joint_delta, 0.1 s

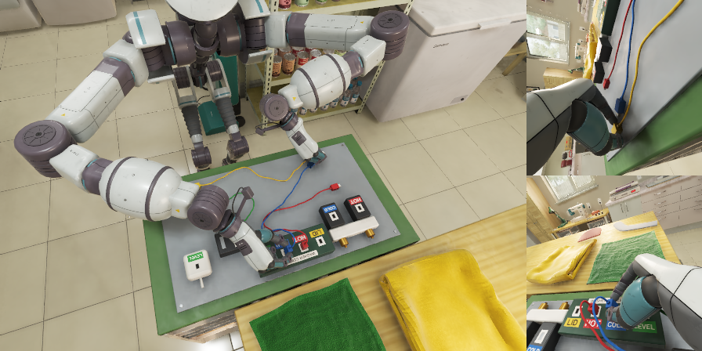R joints 129 42 -94 95 74 -37 90, 896 -8 79, 3 75 -67, 98 -14 -11, 4, tips 21 41 153, 24 76 155, 9 56 81. L joints 147 47 -114 136 54 -111 74, 601 259 27, -5 68 -74, -100 -8 0, 10, tips 21 -37 154, 23 -78 155, 9 -55 93. Torso joints 286. Base. Camera 1080 -190 840, -48 24 -85, 37 93 5

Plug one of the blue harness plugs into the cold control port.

R494504502505488510512496t501505499i501495499m500500500 L500501499499499501499501t500499499i499497501m500500500 B500500500
